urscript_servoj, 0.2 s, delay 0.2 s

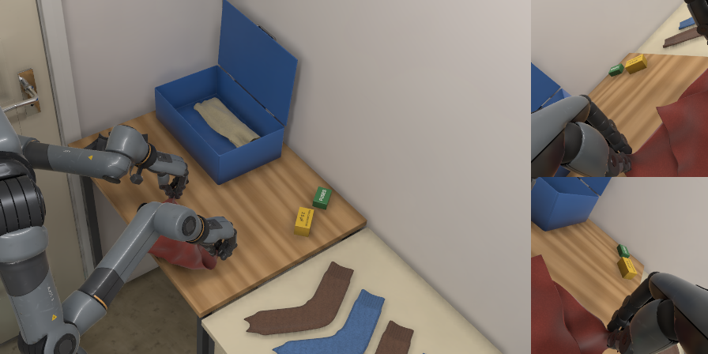R joints -7 22 -23 117 0 -64 25, 504 -193 902, 7 0 -100, 99 9 7, 0, tips 17 38 124, 24 51 125, 6 49 126, -13 48 121. L joints 8 17 -45 108 -8 -69 41, 505 21 900, 5 -2 -100, -98 21 -6, 0, tips 16 -38 124, 24 -51 125, 6 -49 125, -13 -47 121. Torso joints 761. Base. Camera -69 -1134 2242, 42 57 -70, 84 -54 7
servoj([-0.1206, 0.3796, -0.4055, 2.0500, 0.0077, -1.1190, 0.4429]) # right
rq_move(255) # right
set_thumb([0.017, 0.038, 0.124]) # right
set_index([0.024, 0.051, 0.125]) # right
set_middle([0.006, 0.049, 0.126]) # right
set_ring([-0.013, 0.048, 0.121]) # right
servoj([0.1449, 0.2904, -0.7924, 1.8785, -0.1342, -1.2077, 0.7242]) # left
rq_move(255) # left
set_thumb([0.016, -0.038, 0.124]) # left
set_index([0.024, -0.051, 0.125]) # left
set_middle([0.006, -0.049, 0.125]) # left
set_ring([-0.013, -0.047, 0.121]) # left
set_torso([0.761])
set_base([0.000, 0.000, 0.0000])

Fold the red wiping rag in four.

servoj([-0.1161, 0.3798, -0.4042, 2.0490, 0.0114, -1.1185, 0.4406]) # right
set_thumb([0.021, 0.067, 0.110]) # right
set_index([0.023, 0.035, 0.117]) # right
set_middle([0.006, 0.039, 0.120]) # right
servoj([0.1449, 0.2886, -0.7921, 1.8807, -0.1396, -1.2077, 0.7276]) # left
set_thumb([0.021, -0.069, 0.109]) # left
set_index([0.022, -0.033, 0.116]) # left
set_middle([0.006, -0.039, 0.120]) # left
set_base([0.000, 0.000, 0.0001])
